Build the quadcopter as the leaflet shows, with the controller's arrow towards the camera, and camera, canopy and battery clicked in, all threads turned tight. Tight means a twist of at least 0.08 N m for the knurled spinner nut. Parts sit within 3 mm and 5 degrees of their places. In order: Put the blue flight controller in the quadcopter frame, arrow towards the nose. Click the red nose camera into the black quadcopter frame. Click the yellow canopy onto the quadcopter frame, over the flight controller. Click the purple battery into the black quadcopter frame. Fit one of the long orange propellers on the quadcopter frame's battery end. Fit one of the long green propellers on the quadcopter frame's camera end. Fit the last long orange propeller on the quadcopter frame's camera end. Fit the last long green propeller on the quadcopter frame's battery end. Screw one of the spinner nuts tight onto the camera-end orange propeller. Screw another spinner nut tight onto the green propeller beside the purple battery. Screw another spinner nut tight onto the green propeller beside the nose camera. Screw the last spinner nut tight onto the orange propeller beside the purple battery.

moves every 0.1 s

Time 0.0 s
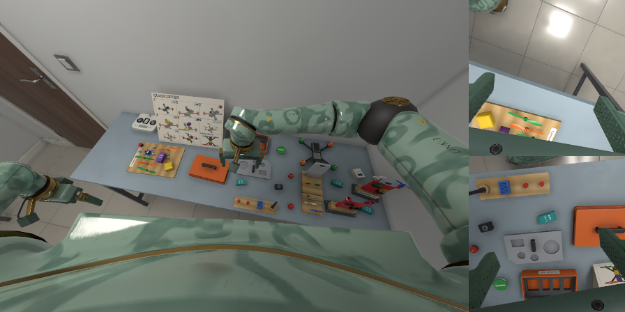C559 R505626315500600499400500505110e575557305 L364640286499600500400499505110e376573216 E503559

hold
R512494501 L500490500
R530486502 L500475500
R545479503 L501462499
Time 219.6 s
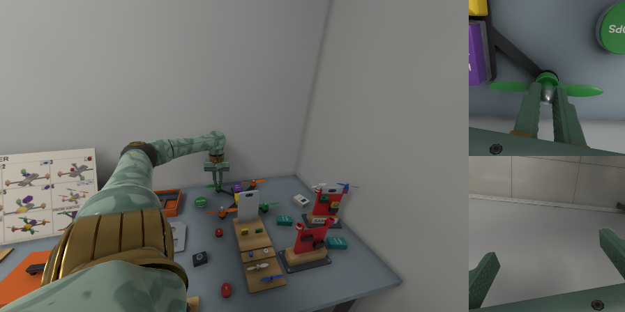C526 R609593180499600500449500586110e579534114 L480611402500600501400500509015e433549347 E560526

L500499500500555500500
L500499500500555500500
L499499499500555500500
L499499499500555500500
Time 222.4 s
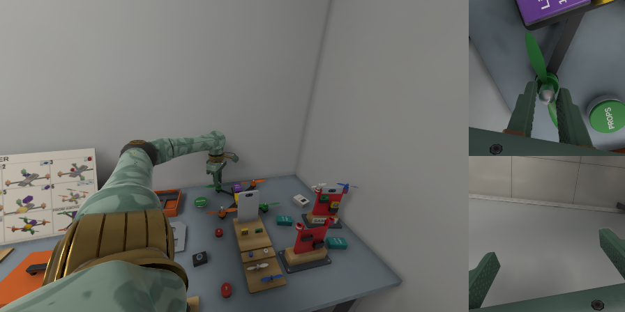C526 R609593180499600500449500586110e579535114 L480611402500600501465501406023e433548347 E560526

hold
L500500499500523500497
L500500499500545500500
L499499500500554500500
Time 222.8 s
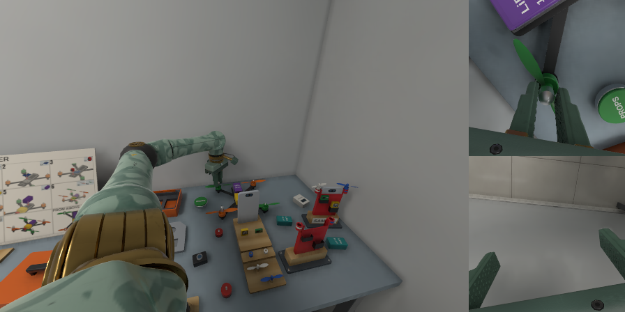C526 R609593180499600500449500586110e579535114 L480611402500600501438501421020e433549347 E560526

L499499500500555500497
L500500500500555500500e501496501
L500500499499554500497
L499499500500555500500
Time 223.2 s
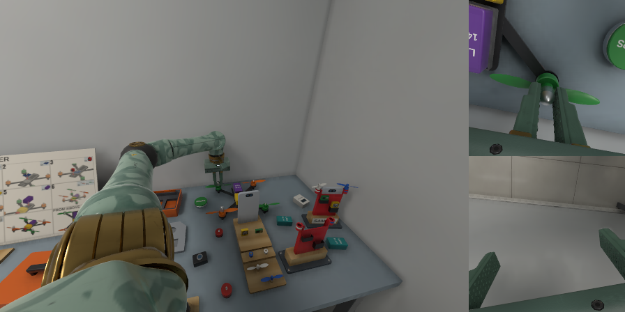C526 R609593180500600500449500586110e579534114 L480611402500600501401500488015e433549347 E560526

L500499500500555500500
L500499500500555500500
L500499500500555500500e500500500
L500499500500556500500
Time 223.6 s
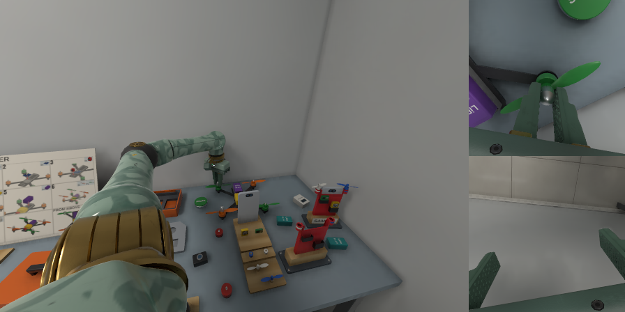C526 R609593180499600500449500586110e579534114 L480611402500600500422500562015e433549347 E560526

L500499499500556500500e500501500
L500499499500555500500e499502500
L500499499500555500500
L500499500500555500500
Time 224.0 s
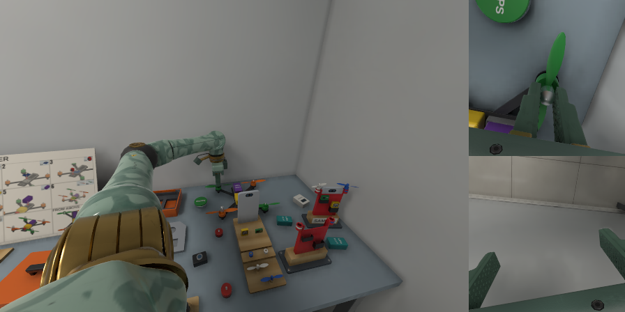C526 R609593180499600500449500586110e579535114 L480611402500600500491500600015e433550347 E560526

L500499500500548500507
L500499500500512500500
L500499499500473500500
L499500499500452500500
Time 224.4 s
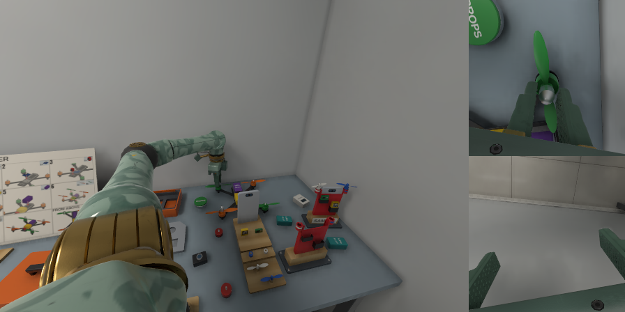C526 R609593180499600500449500586110e579535114 L480610402499600500511500599022e433549347 E560526

L499500500500448500500
L500500500500448500500
L500499500500448500500
L500499500500448500500
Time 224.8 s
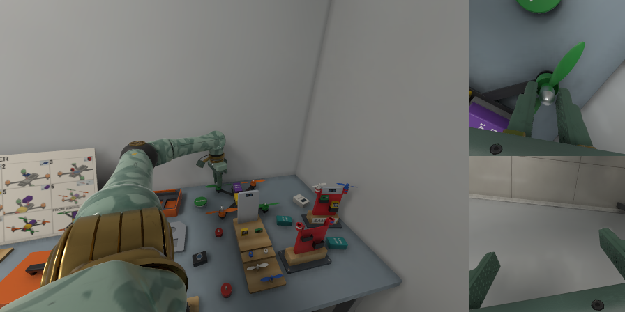C526 R609593180499600500449500586110e579535114 L480611402500600500440499580022e433549347 E560526

L499500500500448500500
L499500499500448500500
L500500499500448500500
L500499500500449500500
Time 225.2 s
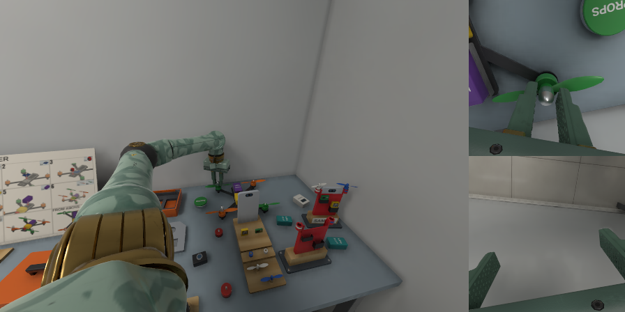C526 R609593180499600500449500586110e579535114 L480611402500600500402500518022e433549347 E560526

L500499500500448500500
L500500500500448500500
L499500500500448500500
L499500500500448500500
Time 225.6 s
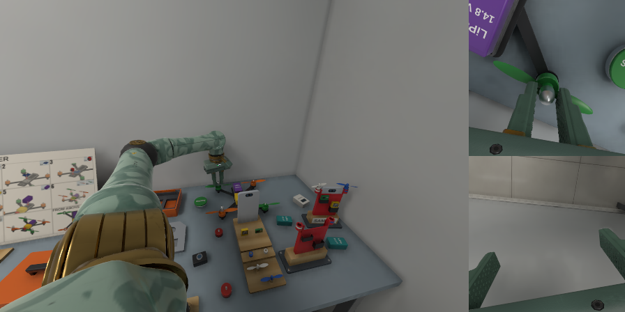C526 R609593180499600500449500586110e579535114 L480611402500600500416500446022e433548347 E560526

L500500499500448500500
L500499500500448500500
L500499500501455500497
L500499500501490500500
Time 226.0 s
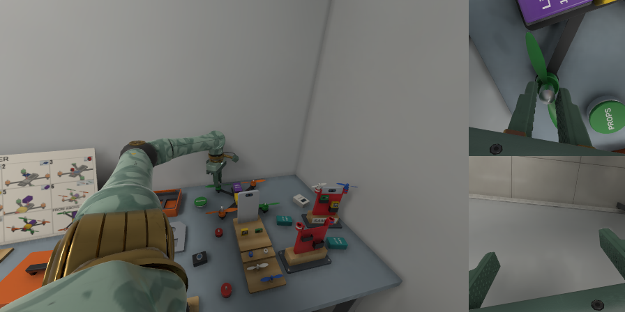C526 R609593180499600500449500586110e579535114 L480611402500600501472501404019e433549347 E560526

L500500499500528500497
L500499500500549500500
L500500500500554500497e501497500
L499500500500554500500
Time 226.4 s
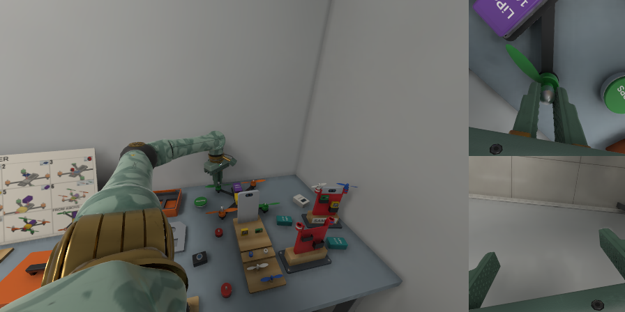C526 R609593180499600500449500586110e579535114 L480611402500600501426501433016e433549347 E560526

L499500499500553500500
L499500499500553500500e500500501
L500500499500553500500
L500500500500553500500
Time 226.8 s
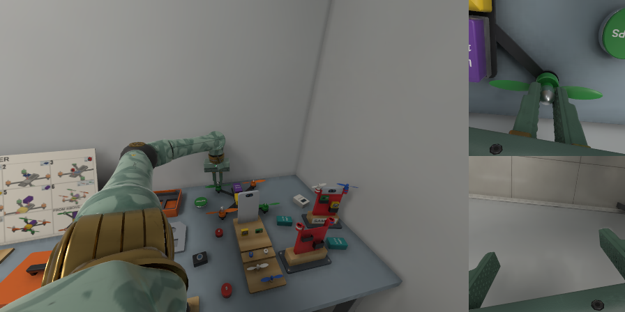C526 R609593180499600500449500586110e580534114 L480611402500600501400500503016e433549347 E560526

L500500500500553500500
L499499500500553500500
L499499500500554500500
L500499500500553500500e500499500
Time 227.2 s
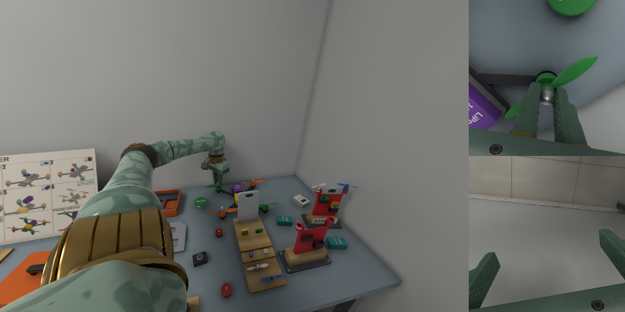C526 R609593180499600500449500586110e579534114 L480611402500600500430500572016e433550347 E560526

L500499500500549500500
L500499500500532500500
L500499500500512500500
hold
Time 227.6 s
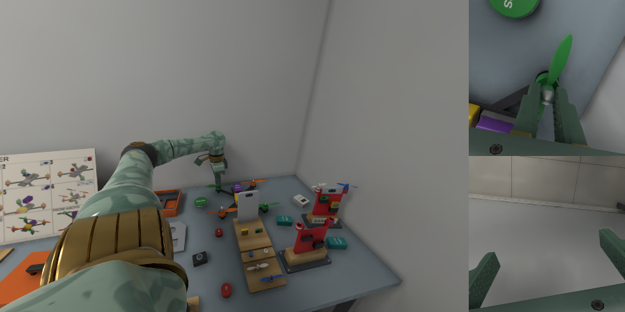C526 R609593180500600500449500586110e579534114 L480611402500600500470500596016e433549347 E560526

hold
L500499499501506500494
L500499499501512500500
L499500499500514500500
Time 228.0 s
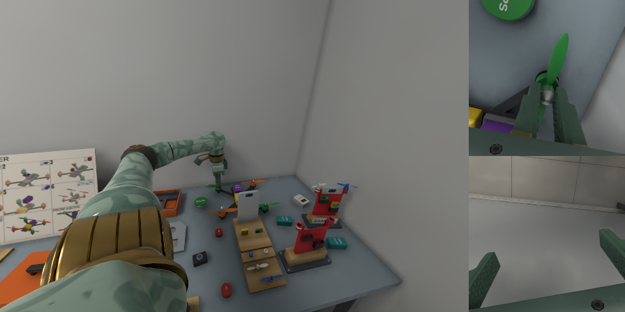C526 R609593180499600500449500586110e579534114 L480611402500600501478499598015e433551346 E560526

L500499500500514500500e501494501
L500499500500514500500
L500499500500515500500
L500499500500515500500
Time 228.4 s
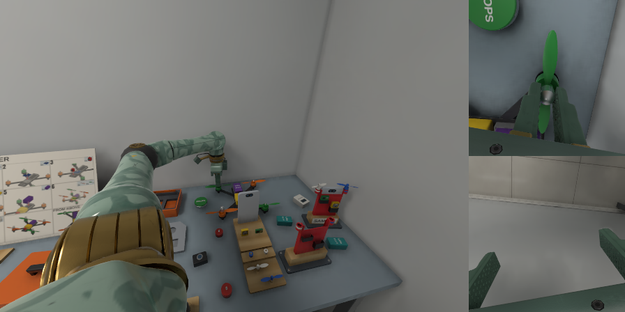C526 R609593180499600500449500586110e579534114 L480611402500600501499499600015e433550347 E560526

L499499500500514500500
L499499499500514500500
L500499500500514500500
L500499500500515500500
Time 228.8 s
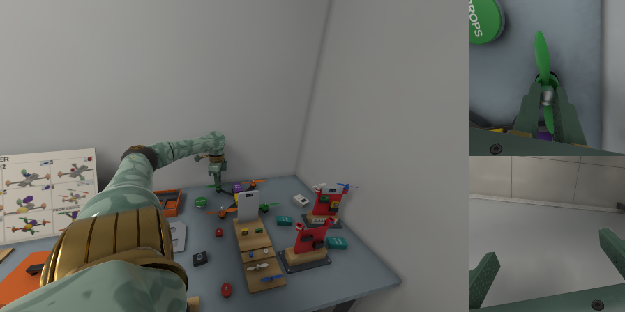C526 R609593180499600500449500586110e580534114 L480611402500600501520499598015e433551347 E560526

L500499500500514500500
L500500499500509500500
hold
hold
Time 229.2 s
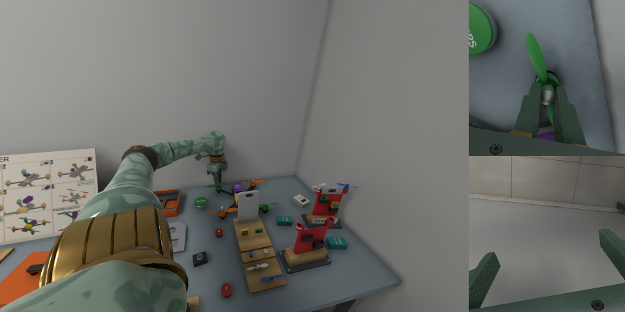C526 R609593180499600500449500586110e579534114 L480611402500600501532499595015e433551347 E560526

L499499499500500500512
hold
hold
L500500500
